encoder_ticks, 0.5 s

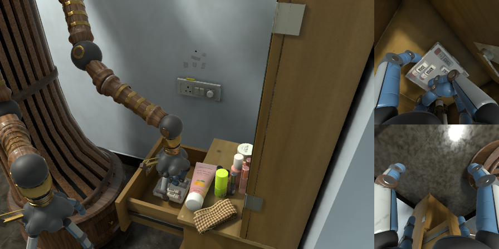R joints 13 -1 20 105 0 -104 -123, 455 -491 118, 0 0 -100, 0 100 0, 195, tips 0 -110 179, 109 0 179, 0 109 179, -109 0 179. L joints -56 42 66 47 -40 -73 12, 656 -105 31, -1 0 -100, -100 1 1, 0, tips 0 -15 155, 64 0 179, 0 24 113, -64 0 179. Torso joints 364. Camera 986 -852 911, -28 76 -59, 94 34 0
2201,2041,2276,3237,2051,866,643,195,0,-110,179,109,0,179,0,109,179,-109,0,179,1407,2527,2794,2584,1596,1221,2180,0,0,-15,155,64,0,179,0,24,113,-64,0,179,364

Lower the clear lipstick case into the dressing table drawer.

2201,2041,2276,3237,2051,866,643,195,0,-110,179,109,0,179,0,109,179,-109,0,179,1418,2527,2790,2563,1595,1239,2184,0,0,-26,144,52,0,178,0,25,114,-52,0,178,364
